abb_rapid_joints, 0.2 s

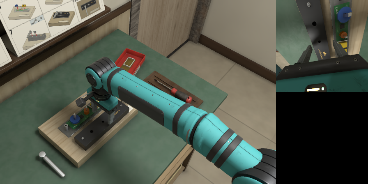R joints 0 8 93 0 78 86, 742 1 110, 1 0 -100, 100 7 1, 70. Base. Camera 250 427 992, 41 -52 -75, -72 -69 8
MoveAbsJ [-0.1,8.3,93.2,-0.1,77.9,86.1], vmax, fine, tool0;
g_MoveTo 70.1;
Set_base [0.0,0.0,0.0];

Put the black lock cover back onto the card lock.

MoveAbsJ [-0.5,7.6,94.0,0.0,78.3,86.9], vmax, fine, tool0;
Set_base [0.1,-0.1,0.0];
